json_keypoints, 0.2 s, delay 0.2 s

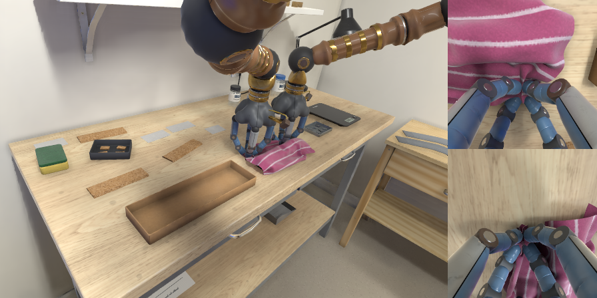R 604 -370 919, 0 0 -100, -70 71 0, 9, tips 0 -13 180, 17 0 180, -1 15 180, -17 0 179. L 621 -205 919, 0 0 -100, -70 71 0, 8, tips 0 13 179, 15 -1 179, 0 -14 180, -16 0 179. Base. Camera 161 407 1367, 59 -63 -51, -68 -72 10
{"right": {"points": [603.8, -369.4, 1039.4, 614.3, -379.8, 919.5, 594.1, -359.4, 919.4], "thumb": [0.0, -13.3, 180.1], "index": [16.7, -0.2, 179.7], "middle": [-0.8, 15.1, 179.5], "ring": [-17.2, -0.3, 179.3]}, "left": {"points": [620.6, -205.7, 1039.3, 611.4, -195.5, 919.2, 631.0, -215.2, 919.3], "thumb": [0.0, 13.0, 179.5], "index": [14.5, -0.6, 179.4], "middle": [-0.2, -14.5, 179.9], "ring": [-16.5, 0.1, 178.9]}, "base": [0.0, 0.0, 0.000]}

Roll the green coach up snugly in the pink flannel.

{"right": {"points": [602.1, -369.1, 1035.9, 609.2, -376.2, 915.9, 595.2, -362.0, 915.9], "thumb": [0.0, -6.6, 177.6], "index": [8.8, -0.2, 177.3], "middle": [0.2, 7.8, 177.4], "ring": [-10.2, -0.5, 177.2]}, "left": {"points": [618.4, -205.9, 1036.4, 611.5, -198.4, 916.4, 625.6, -212.6, 916.4], "thumb": [0.0, 11.6, 178.3], "index": [12.3, 0.3, 178.2], "middle": [-0.2, -11.3, 178.6], "ring": [-7.5, 0.0, 179.1]}}
